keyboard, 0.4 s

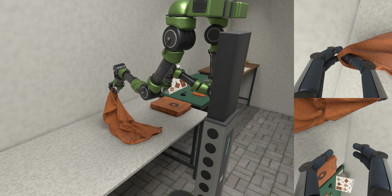R 82 539 1568, -61 62 49, -58 -77 24, 49, tips 0 -34 145, 12 33 146, -12 33 146. L -253 550 1580, -52 61 60, 57 77 -28, 0, tips 0 3 139, 12 -9 145, -12 -7 144. Base. Camera 1670, 1 36 93, 100 -3 0

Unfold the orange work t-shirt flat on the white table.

R> f33 L> f33
